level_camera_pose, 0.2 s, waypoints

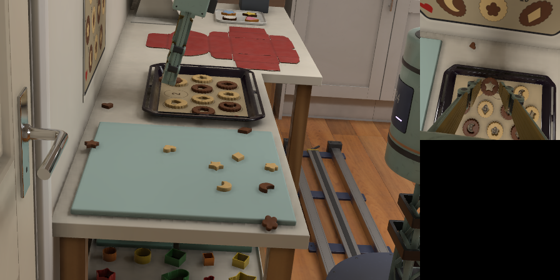R -59 524 1672, -21 98 0, -1 -1 100, 55. Camera 1399, 3 39 92, 100 -7 0
R485631668479598500499499600055

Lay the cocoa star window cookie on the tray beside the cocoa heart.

R489635676481598502494497600054
